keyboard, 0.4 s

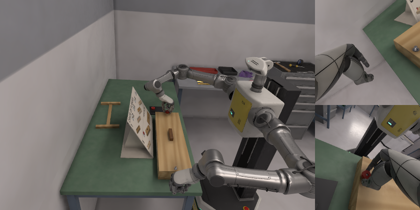R 129 783 1245, 0 100 2, 97 1 -23, 14, tips 15 30 134, 16 72 135, 7 49 67, -11 47 60. L 146 763 560, 0 100 0, 100 0 1, 14, tips 15 -29 134, 16 -72 135, 7 -47 80, -11 -43 71. Base. Camera 866, 4 51 86, 100 -7 0

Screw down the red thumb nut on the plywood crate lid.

R> z7 thumb 0 -12 2 index -1 13 2 middle 0 -1 1 ring 0 -1 1
